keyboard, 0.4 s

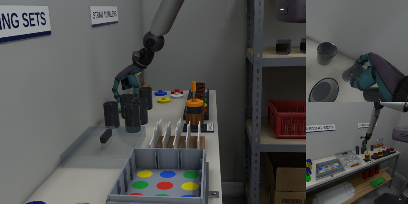R -114 312 1281, 0 100 0, -94 0 35, 45, tips 15 16 124, 24 76 125, 6 76 125, -10 40 61, -21 40 55. Base. Camera 385, -1 25 97, 100 5 0

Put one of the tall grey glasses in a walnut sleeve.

> d3 r9 w2 x14 thumb 0 1 0 ring 0 0 -2 little -1 1 -2
